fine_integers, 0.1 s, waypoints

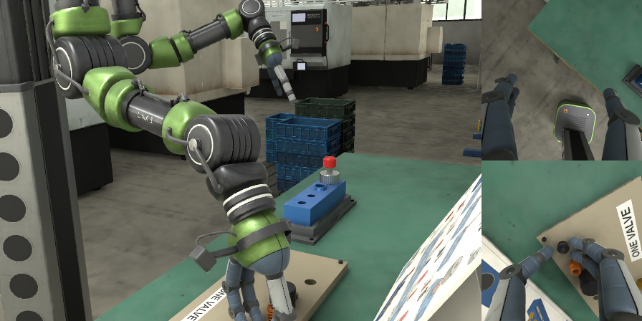R 393 -569 35, 0 1 -100, -56 83 0, 24, tips 0 -21 146, 12 20 147, -12 20 147. L 506 236 219, 37 7 -93, 8 -100 -4, 126, tips 0 75 145, 12 -74 147, -12 -74 147. Base. Camera 376 -1107 397, 0 97 -26, 100 -1 -3
39256,-56874,3503,-9148,30017,89,2393,0,-2121,14573,1151,1985,14669,-1151,1980,14670,50647,23550,21924,-30250,-1137,-5859,12610,0,7518,14543,1152,-7408,14653,-1152,-7409,14653,0,0,0

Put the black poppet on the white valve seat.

39257,-56894,3114,-9167,29981,-39,2388,0,-2035,14566,1152,1950,14661,-1152,1946,14663,50666,23601,21909,-30325,-1029,-5747,12610,0,7520,14542,1151,-7410,14652,-1151,-7410,14652,14,21,0
